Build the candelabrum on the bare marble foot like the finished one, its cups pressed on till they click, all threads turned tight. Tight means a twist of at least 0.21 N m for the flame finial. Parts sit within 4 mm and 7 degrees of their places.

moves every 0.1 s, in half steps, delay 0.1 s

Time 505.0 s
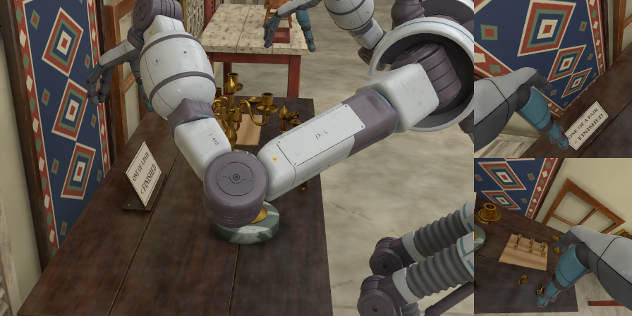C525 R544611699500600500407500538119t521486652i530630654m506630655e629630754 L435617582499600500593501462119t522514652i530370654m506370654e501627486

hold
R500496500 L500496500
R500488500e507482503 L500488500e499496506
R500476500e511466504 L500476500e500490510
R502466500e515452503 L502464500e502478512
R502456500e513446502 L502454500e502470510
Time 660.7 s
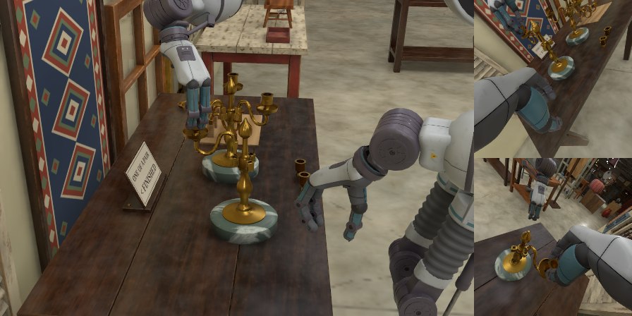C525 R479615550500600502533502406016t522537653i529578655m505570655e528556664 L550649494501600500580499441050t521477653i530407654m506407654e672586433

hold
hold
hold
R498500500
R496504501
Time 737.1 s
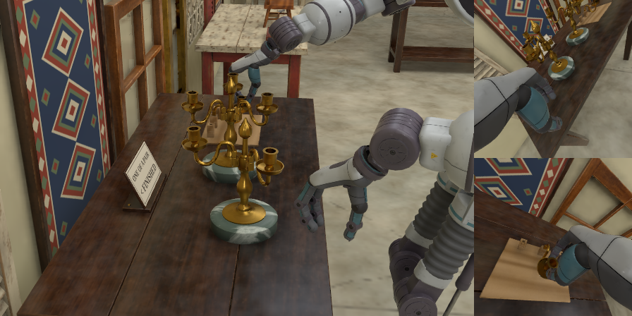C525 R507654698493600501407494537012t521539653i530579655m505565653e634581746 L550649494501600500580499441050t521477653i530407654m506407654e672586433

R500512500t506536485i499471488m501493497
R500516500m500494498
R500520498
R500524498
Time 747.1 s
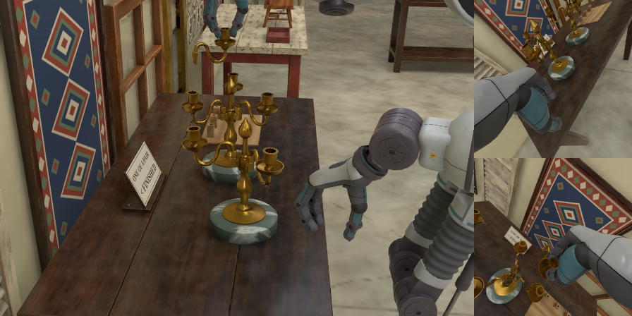C525 R495586637496600500402496483017t522538653i531578655m506572654e582579729 L550649494501600500580499441050t521477653i530407654m506407654e672586433

R539502385500478498500
R543512388500480500500
R550526392500480500500
R556534398498478500500
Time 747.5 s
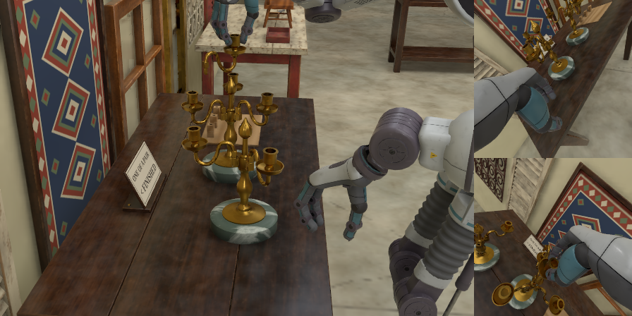C525 R502586614497600499405497469017t522538653i531578655m506572654e570583718 L550649494501600500580499441050t521477653i530407654m506407654e672586433

R559542405498478498500
R562550409498478500500
R563558414498480500500
R564562418498480500500i498479492m500495497e499542462
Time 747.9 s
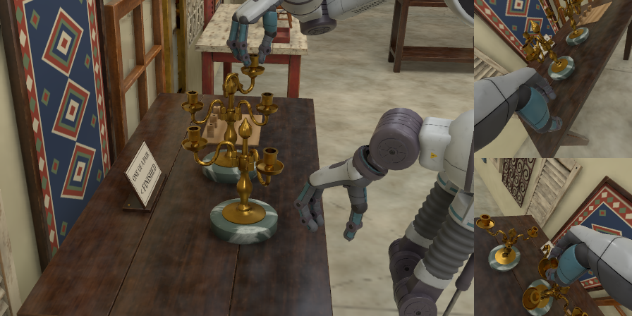C525 R513594594497600499411497455016t522538653i531578655m506572654e565591707 L550649494501600500580499441050t521477653i530407654m506407654e672586433

R559566427500480498500
R549564438500480498500
R532552453498486498500
R515534471498492500500
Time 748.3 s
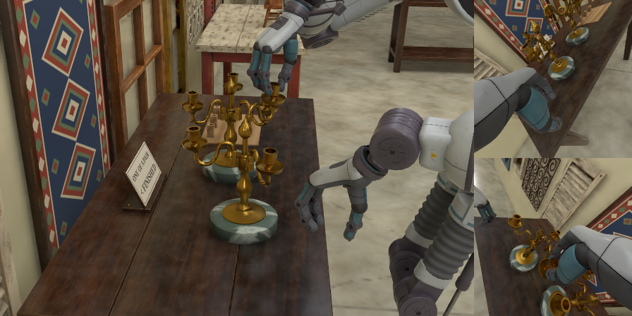C525 R525608579498600498418497443017t522538653i529578655m505572654e565599700 L550649494501600500580499441050t521477653i530407654m506407654e672586433

R503514485498496500500
hold
hold
R500498502
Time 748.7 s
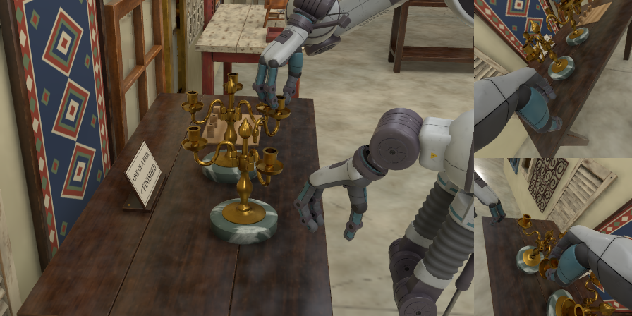C525 R527612575498600498420497440017t522538653i529578655m505572654e565602697 L550649494501600500580499441050t521477653i530407654m506407654e672586433

hold
hold
hold
R489502488498496500500
R481506477498490500500
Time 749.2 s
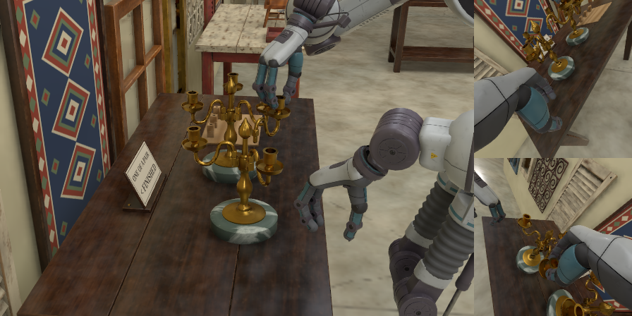C525 R526612574498600497421497439017t522538653i529578655m505572654e566602697 L550649494501600500580499441050t521477653i530407654m506407654e672586433

R479512476498490498500
R487512484
R494510491498498500500
R500502498
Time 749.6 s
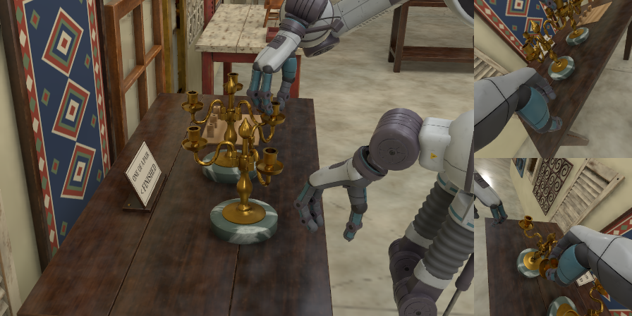C525 R523615571499600496424497436017t522538653i529578655m505572654e564603695 L550649494501600500580499441050t521477653i530407654m506407654e672586433

Rt502524492m501496499
hold
hold
hold
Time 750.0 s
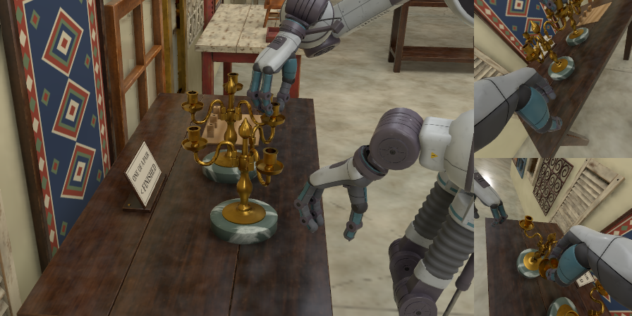C525 R523615571499600496424496435017t521538653i529578655m506572654e565603695 L550649494501600500580499441050t521477653i530407654m506407654e672586433

R500500500
hold
R500504500500498500500
R500506500
R500510500
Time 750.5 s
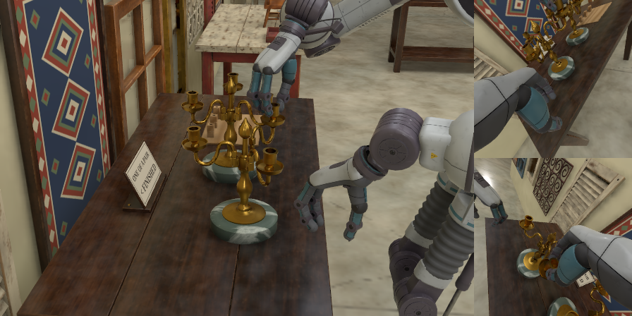C525 R523616571499600496424497435017t521538653i529578655m506572654e565603695 L550649494501600500580499441050t521477653i530407654m506407654e672586433

R500510500
R500508500
R500508502
R500510502
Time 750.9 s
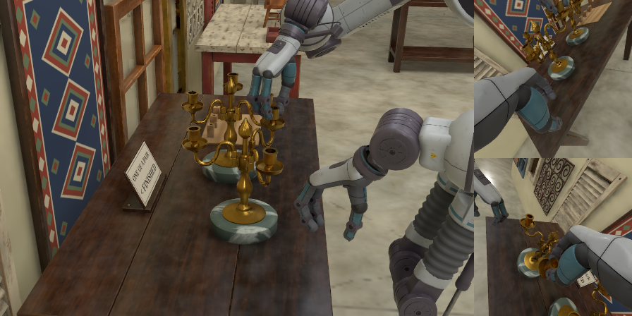C525 R523618571499600496424496435017t521538653i529578655m506572654e566604696 L550649494501600500580499441050t521477653i530407654m506407654e672586433

R500512500
R500512498
R500512498
R500498500500500500500
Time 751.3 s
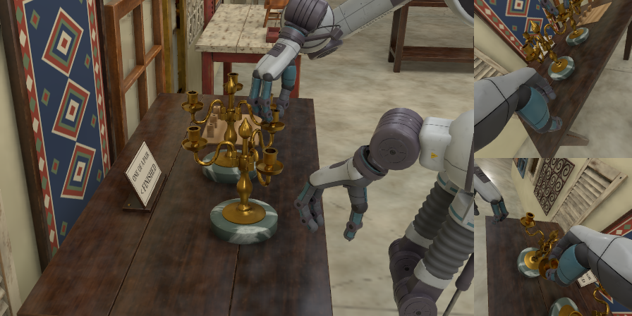C525 R523619571498600496424496435017t521537653i529577654m506572654e567605696 L550649494501600500580499441050t521477653i530407654m506407654e672586433

R500494500
hold
hold
hold
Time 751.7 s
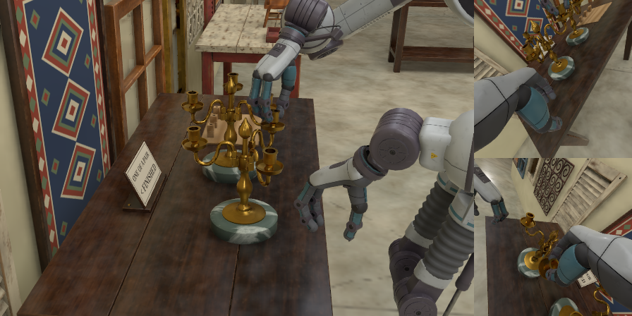C525 R523619571498600496424496435017t521537653i529577654m506571654e567605696 L550649494501600500580499441050t521477653i530407654m506407654e672586433

Rt501526491
hold
R500494500
R500486500
R500480500
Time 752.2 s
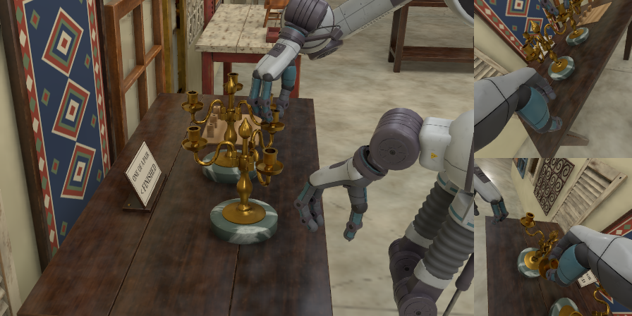C525 R523619571498600496424496435017t520537653i529577654m506572654e567605696 L550649494501600500580499441050t521477653i530407654m506407654e672586433

R500480500
R500486500502500500500
R500492500
hold
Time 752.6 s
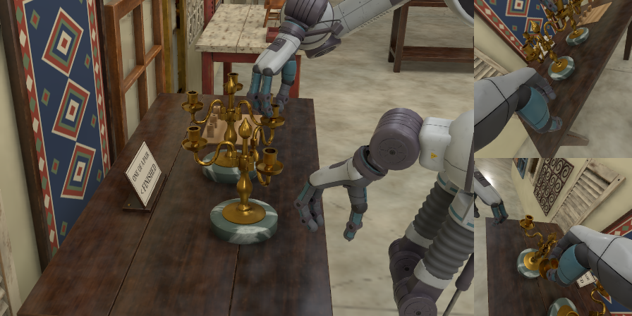C525 R523616571498600496424496435017t519538653i529577654m506573654e565604695 L550649494501600500580499441050t521477653i530407654m506407654e672586433

Rt504525492
hold
R500498498500502500500
R501498496504510501500
